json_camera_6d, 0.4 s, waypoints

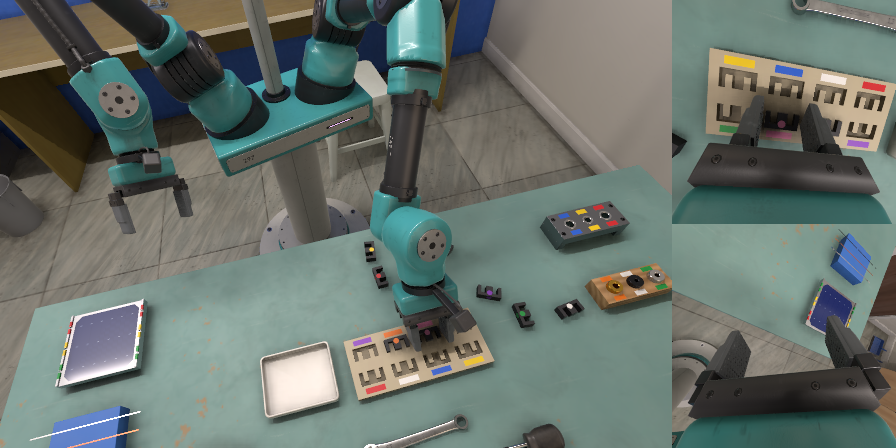R -325 -10 655, 20 96 22, -66 30 -69, 94. L 164 192 623, 21 91 36, -97 24 -7, 47. Camera 663, -9 -59 -80
{"right": {"position": [-0.325, -0.010, 0.655], "rotation": [0.729, 0.007, -0.685, -0.656, 0.295, -0.695], "gripper": 0.094}, "left": {"position": [0.164, 0.192, 0.623], "rotation": [0.148, 0.338, -0.930, -0.967, 0.245, -0.066], "gripper": 0.047}}

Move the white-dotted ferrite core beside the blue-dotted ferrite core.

{"right": {"position": [-0.325, -0.010, 0.655], "rotation": [0.728, 0.007, -0.685, -0.656, 0.295, -0.695], "gripper": 0.094}, "left": {"position": [0.176, 0.180, 0.611], "rotation": [0.155, 0.336, -0.929, -0.965, 0.251, -0.070], "gripper": 0.058}}
